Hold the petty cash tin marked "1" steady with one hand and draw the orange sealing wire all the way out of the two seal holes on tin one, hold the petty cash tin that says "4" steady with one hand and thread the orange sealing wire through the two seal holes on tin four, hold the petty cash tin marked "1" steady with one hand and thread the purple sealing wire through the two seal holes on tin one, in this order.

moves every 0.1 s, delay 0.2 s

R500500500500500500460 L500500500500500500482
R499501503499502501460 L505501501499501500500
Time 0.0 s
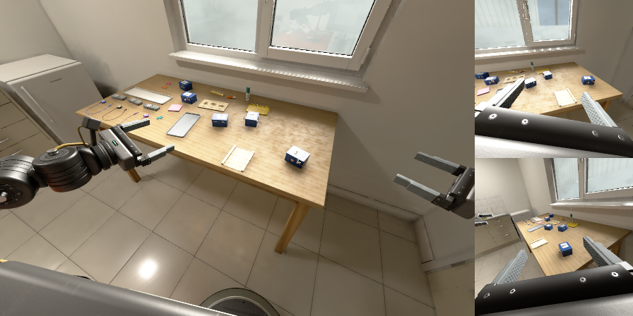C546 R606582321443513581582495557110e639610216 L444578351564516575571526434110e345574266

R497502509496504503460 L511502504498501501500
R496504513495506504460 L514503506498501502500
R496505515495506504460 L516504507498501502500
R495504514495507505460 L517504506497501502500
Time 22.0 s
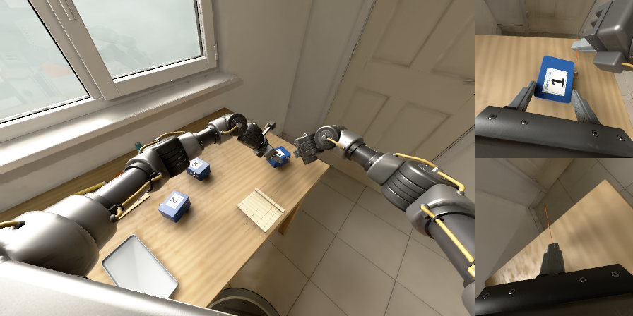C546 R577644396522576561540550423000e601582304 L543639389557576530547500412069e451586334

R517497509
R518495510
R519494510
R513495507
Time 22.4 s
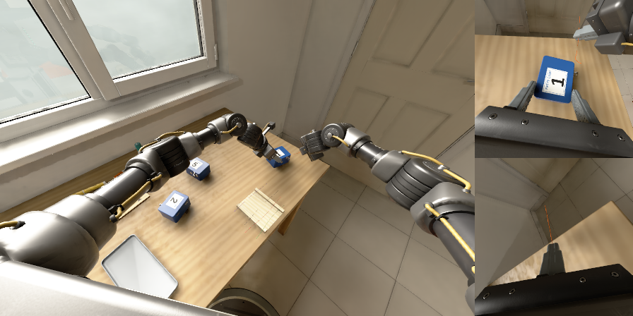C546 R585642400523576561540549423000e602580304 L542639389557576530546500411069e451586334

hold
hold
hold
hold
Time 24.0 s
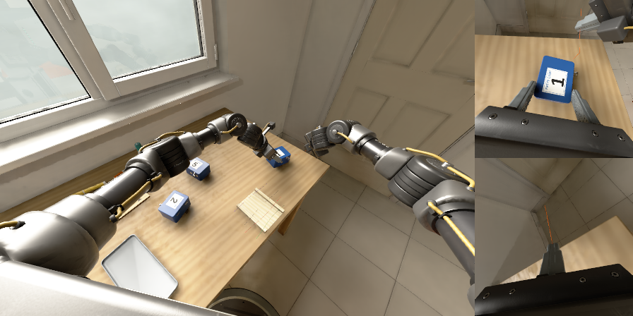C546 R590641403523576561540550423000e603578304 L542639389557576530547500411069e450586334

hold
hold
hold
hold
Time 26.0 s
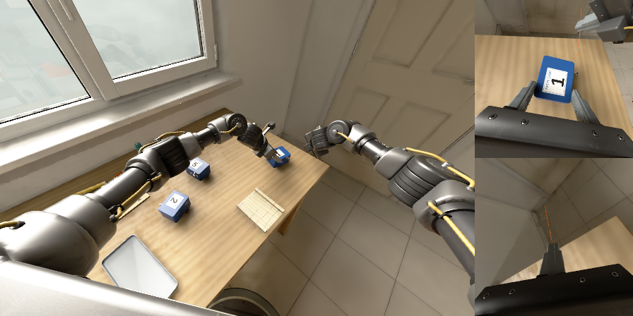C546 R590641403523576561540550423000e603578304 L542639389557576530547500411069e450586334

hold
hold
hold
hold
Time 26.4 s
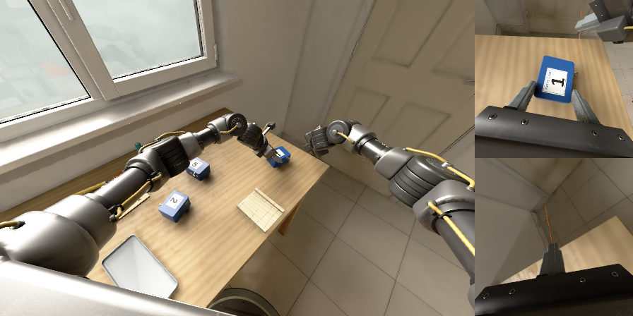C546 R590641403523576561540550423000e603578304 L542639389557576530547500411069e450586334

hold
hold
hold
hold
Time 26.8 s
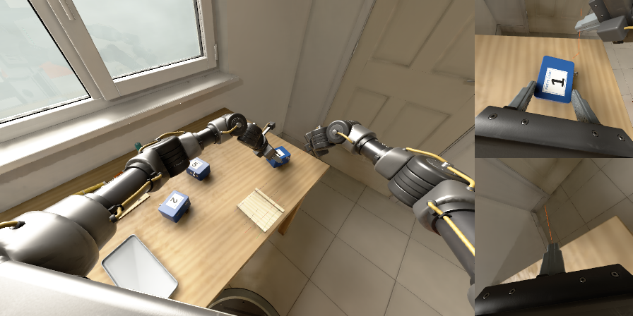C546 R590641403523576561540550423000e603578304 L542639389557576530547500411069e450586334

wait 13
L500500500500500500512
hold
hold
hold
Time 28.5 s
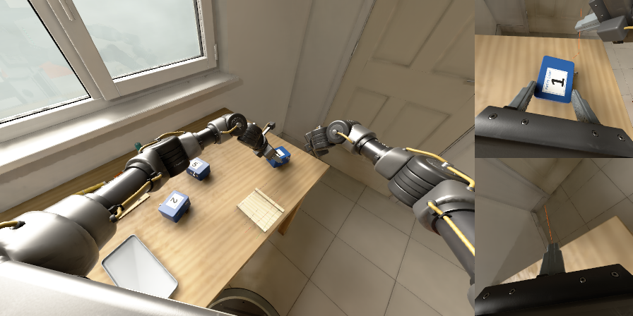C546 R590641403523576561540550423000e603578304 L542639389557576530547500411069e451586334

hold
R499490499 L499490499
R498473497 L498475498500500500511
R495464492501495498500 L492468494500502502500
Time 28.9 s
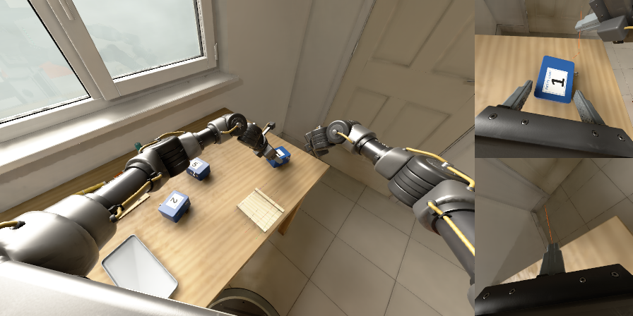C546 R589641403523576561540549423000e603578304 L542639389557576530546499411081e451586334

R492468486501487494500 L483471487500504504500
R488474481500479490500 L474477481500508506500
R485480477500474488500e529485486 L467481476500512509500
R482485474501471487500 L461486473500515511500
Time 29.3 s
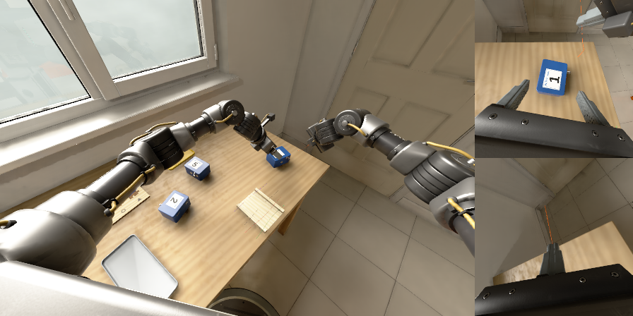C546 R587627399519574564552548429000e608573303 L538627385556578528543502410092e446581337

R481489471501471487500 L457490469500516512500e470473507
R480491469501471486500 L454493467499516513500e464464506
R479493468501470486500 L452494466499516513500e464459504
R479494468500470487500 L452495466499516513500e467459501
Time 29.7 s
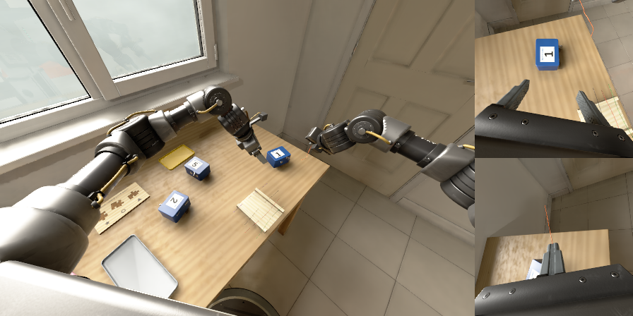C546 R579621387506571570584535458000e620567296 L521621373548586518522508403092e434573339

R480494468500470487500 L451495466499516513500e469456499
R480495467501470487500 L451495466499516513500e471454496
R479495466501470487500 L451495466499516513500e474453493
R479494466501470487500 L452494466499516512500e478455491
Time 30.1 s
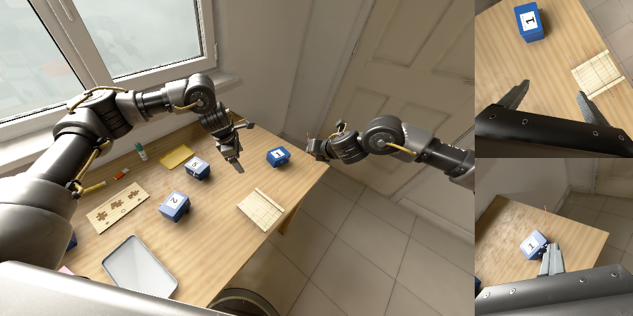C546 R571618374489571570599516499000e628564290 L501618360535593509499510401092e420556340

R479495466501470486500 L451494467499516513500e480460490
R480494467501471487500 L451493468499516513500e483461488
R480495466500471487500 L451494467499516513500e485462486
R481495466500471487500 L451493467499515513500e485466486
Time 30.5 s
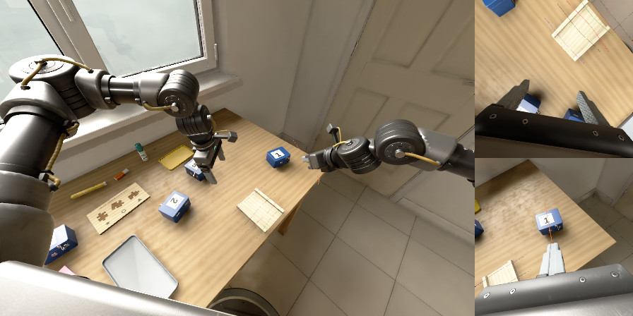C546 R562616360475573563591497541000e633560286 L481617346519598503474508404092e410538337

R481494466501471487500 L453493468499515512500e488467485
R481494466501471486500 L464495476499512509500e492474488
R482494466500471487500 L483497488
R487495475500478490500
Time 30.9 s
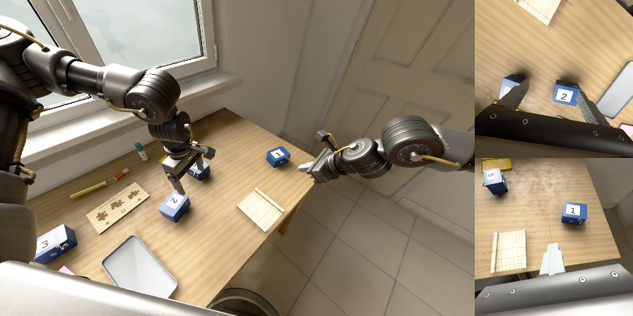C546 R554614345465578551564480574000e634555285 L461613333502600501453502412092e403523331

R494499489 L499501500499500501500
hold
R500500500499500500500
hold
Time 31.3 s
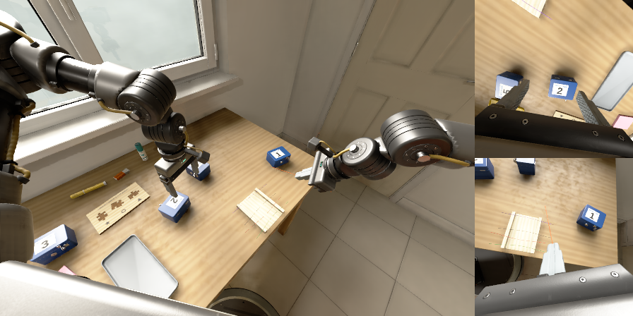C546 R549612337463582543541474587000e632550287 L458613331500600500451500413092e402520329

hold
hold
hold
hold
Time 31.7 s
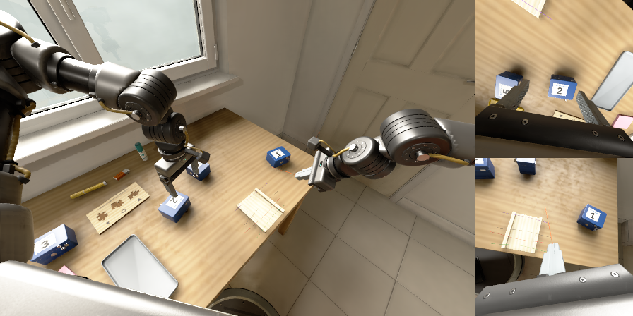C546 R549612337463583542541474587000e632550287 L458613331500600500451500413092e402520329

B497500503
B488500512
B477500524
B466499535
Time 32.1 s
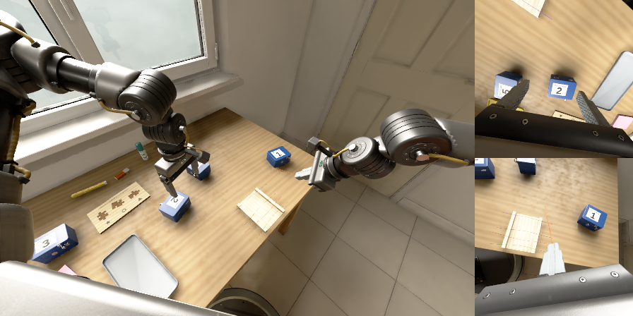C546 R549612337463583542541474587000e632550286 L458613331500600500451500413092e403520330

L497498496 B456498545
R498498498 B448498552
B441497558
B438496562
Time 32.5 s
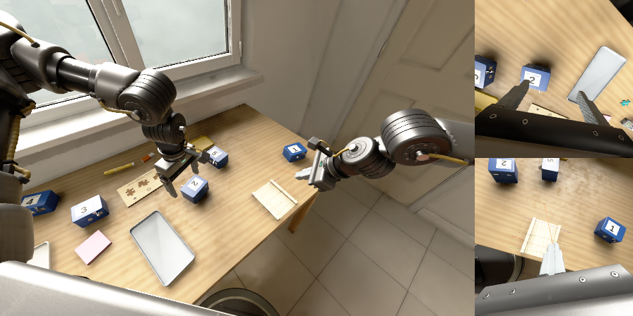C546 R549612337463583542541474587000e634550287 L458613331500600500451500413092e405520334

B436496564
R499500499 B436496562
B438497560
B443497556
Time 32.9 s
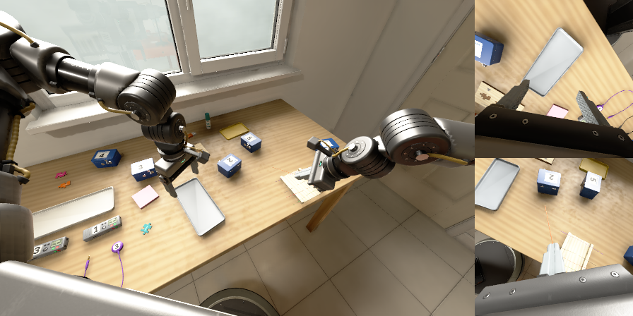C546 R549612337463583542541474587000e635550287 L458613331500600500451500413092e406520335

R502500500 B450497551
B457498543
B467499531
R502501501 B479499520
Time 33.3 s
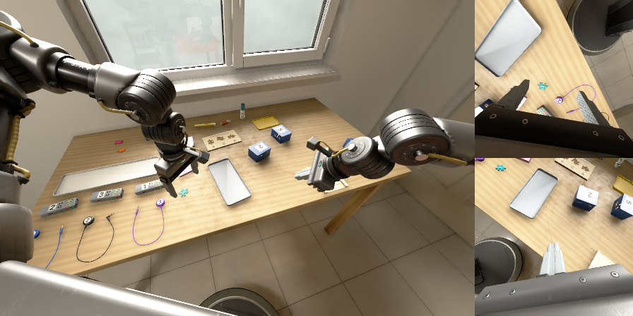C546 R549612337463583542541474587000e634550288 L458613331500600500451500413092e405520334

B490499510
R503502502 L503501503 B502500504
L502501503 B513500508
B524500516
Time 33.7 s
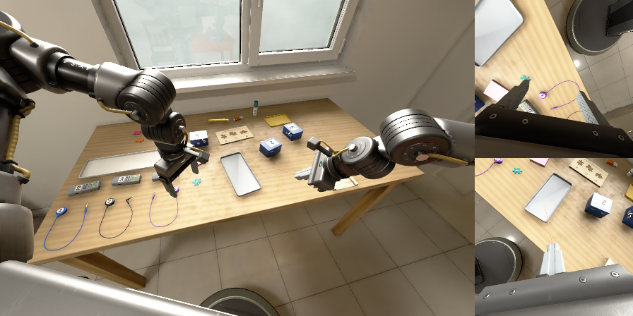C546 R549612337463583542541474587000e632550288 L458613332500600501451501413092e402520330

B534500523
R498501503 B543501530
L499501502 B550501536
B556502538
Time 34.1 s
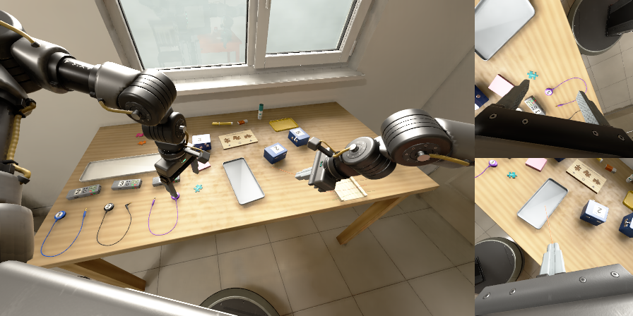C546 R549612337463583542541474587000e632550284 L458613332500600501451500413092e403520329

B562502540
B566502541
B567503542
B566503543
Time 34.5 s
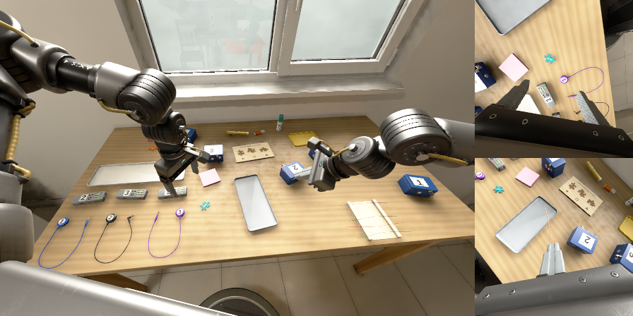C546 R549612337463583542541474587000e632550282 L458613332500600500451500413092e403520327

B565503541
L499500499 B561502538
B558502536
B550502531
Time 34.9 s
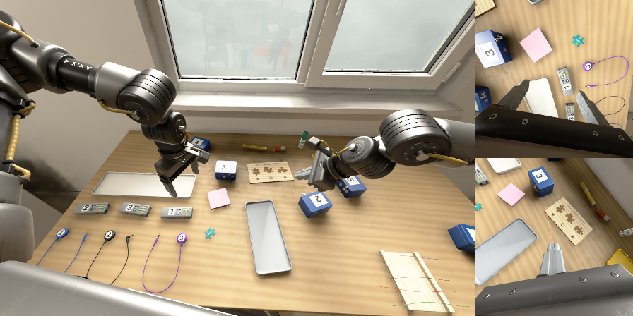C546 R549612337463583542541474587000e632550281 L458613331500600500451500413092e403520327

B542501527
B534501520
B524501515
R501499498 L501499499 B513501508
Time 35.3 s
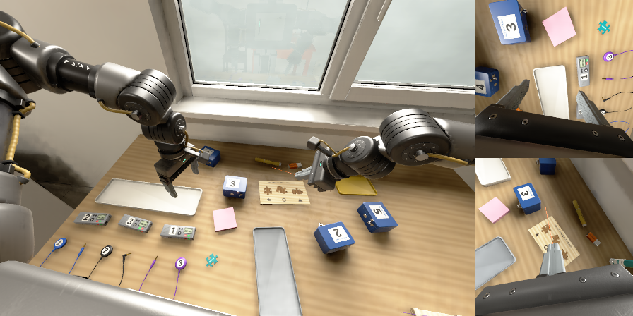C546 R549612337463583542541475588000e632550284 L458613331500600500451500413092e403520327

hold
hold
hold
hold
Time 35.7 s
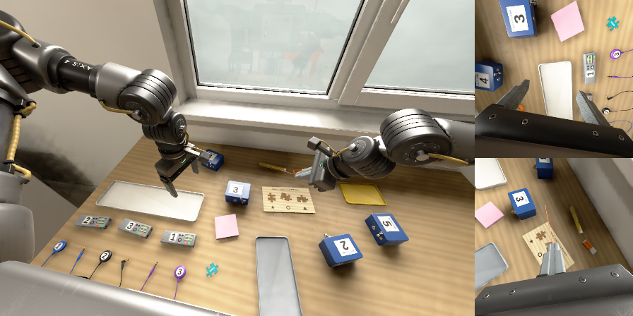C546 R549612337463583542541474587000e632550287 L458613331500600500451500413092e402520329

hold
hold
hold
hold
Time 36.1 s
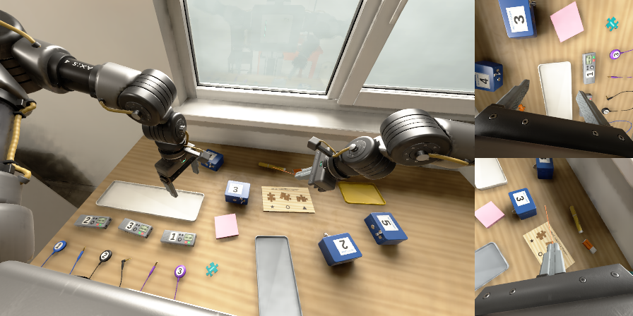C546 R549612337463583542541474587000e632550287 L459613331500600500451500413092e402520329

R481504509 L503503522500500499500 B500500500
R462509518 L505506546499500498500
R453512523 L505509558498500498500
R454511524 L505509558499500498500
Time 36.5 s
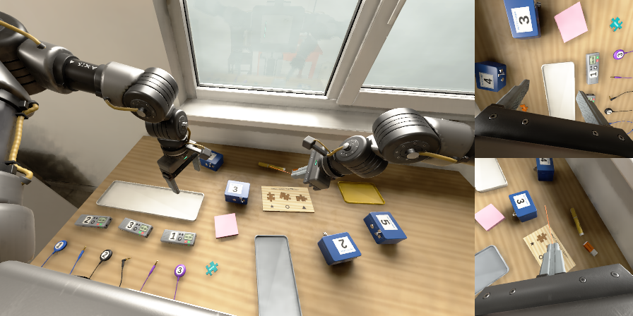C546 R544613340463583542541474587000e629551290 L459614338501600500451501413092e402521331

R455510521 L506508554500500498500e520507509
R456509519 L507508553500499498500
R456511520 L507510554500499498500
R456514521 L506515553499500498500
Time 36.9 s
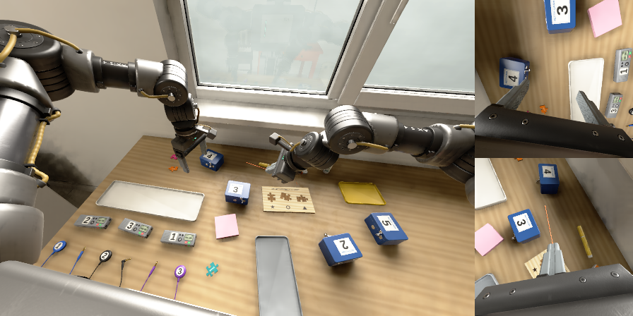C546 R525618349463583542541475588000e612554303 L462617361504600497451500413092e409526333

R457517521 L506522551499500497500
R460519520e458512512 L506525544
R463525517e461515509 L504517527501500499500
R468528514
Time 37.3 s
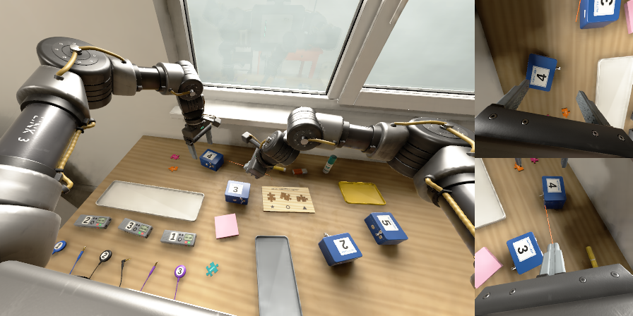C546 R506625358463583541541475588000e593558311 L465625383507600495452499412092e422532338

R480519508 L500500501
R494506503
hold
R502500500
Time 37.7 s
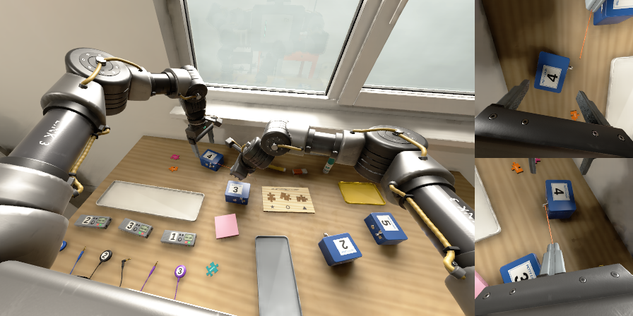C546 R496634363463583542541474588000e579565315 L465628387508600496452500412092e429537340

hold
hold
hold
hold
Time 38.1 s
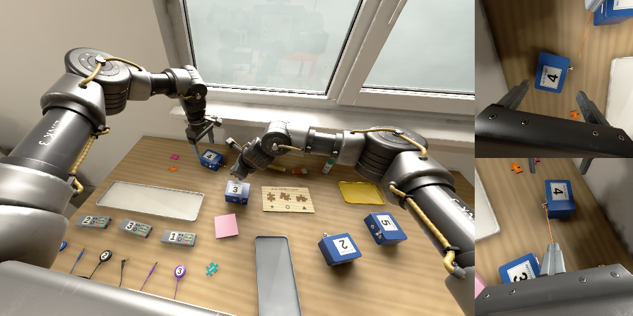C546 R496634363463583542541474587000e579565315 L465628387508600496452500412092e428537340

hold
hold
hold
hold
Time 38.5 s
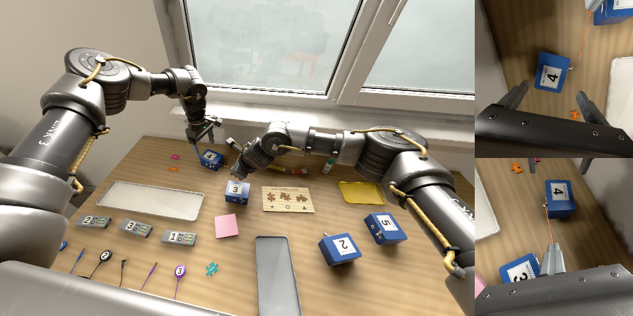C546 R496634363463583542541474587000e579565315 L465628387508600496452500412092e428537340

hold
hold
hold
hold
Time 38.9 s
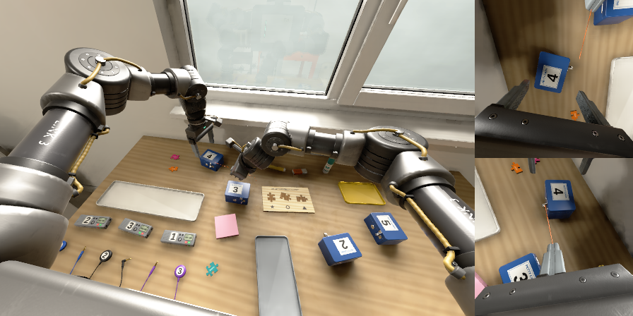C546 R496634363463583542541474587000e579565315 L465628387508600496452500412092e429537340

hold
hold
hold
hold
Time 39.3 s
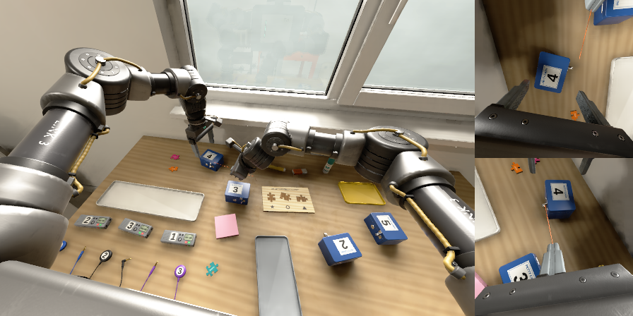C546 R496634363463583542541474587000e579565315 L465628387508600496452500412092e429537340

hold
R500508500 L501511503
R499516500500500499500 L502521505
R498519500 L502524505
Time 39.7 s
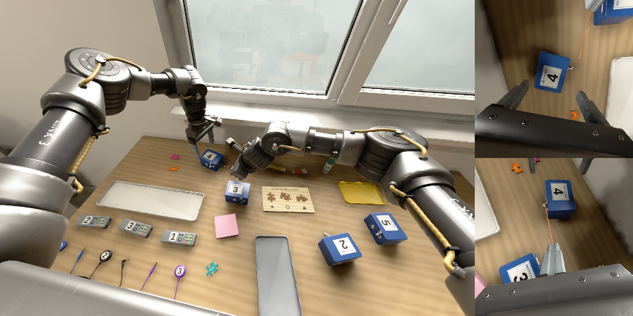C546 R496634363463583542541474587000e579565315 L465628388508600496452500412092e429537340

R498516501499501499500 L501520505
R496513501 L500517503500500500500
R495509502500500500500 L501514501
L501508499
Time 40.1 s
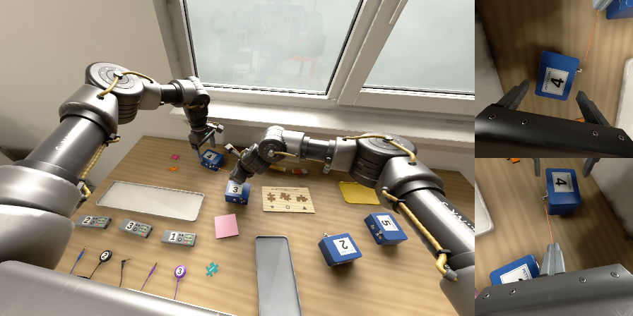C546 R495642363464584541541475587000e577569314 L466638389507600496452500412092e432544341

R500501501
R500500500 L500499500
L500499500500500500460
L500500500500500500460
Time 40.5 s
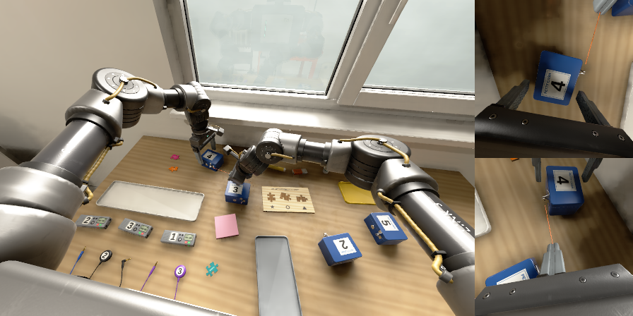C546 R494643364464584541541474587000e575571314 L466641390508600496452500412092e433547341

L500500500500500500460
hold
L500499500500500500460
L500499500500500500490
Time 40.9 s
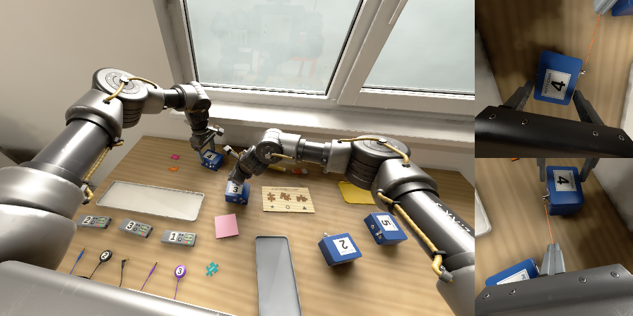C546 R494643364464584541541474587000e575571314 L466641390508600496452500412071e433547341

L500499500500500500490
L500499500500500500490
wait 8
R498500502
R495500504
R494500504 L500499499
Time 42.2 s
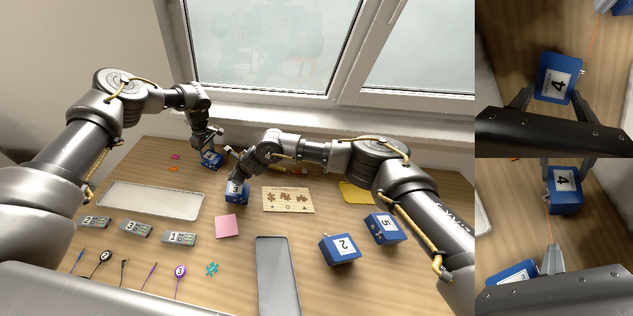C546 R494643364464584541541474587000e575571314 L466641390507600496452500412069e433547341

R494500503
R494500502
R494500502
R494500503
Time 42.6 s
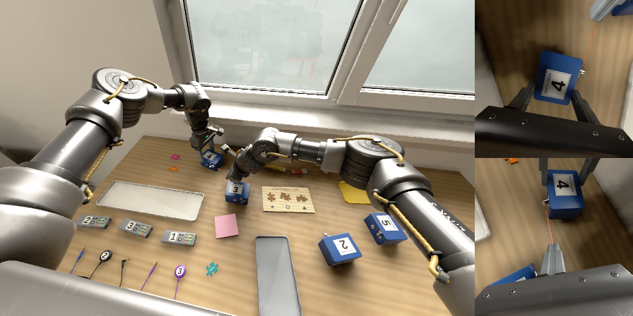C546 R491644366464584541541474588000e572571314 L466641390507600496452500412069e433546341

R494500503
R494500502
R495499502
hold
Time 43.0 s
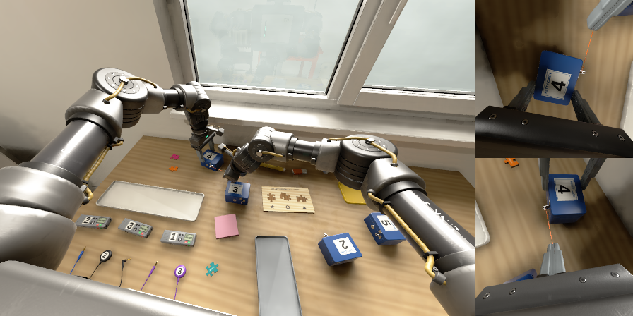C546 R489644367464584541541474588000e569571315 L466641390507600496452500412069e433546341

hold
hold
R494500502
R488500504
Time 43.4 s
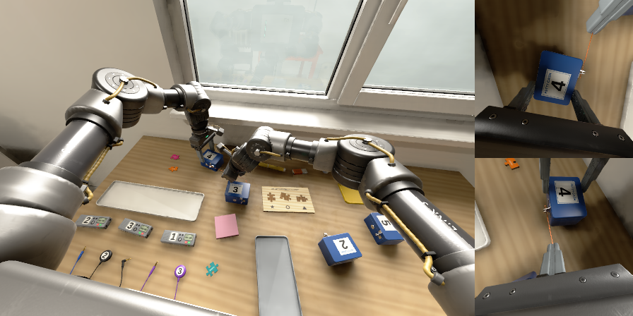C546 R488644368464584541541474587000e568571315 L466641390507600496452500412069e433546341

R485500505 L500499500
R486499506
R486499506
R488499505
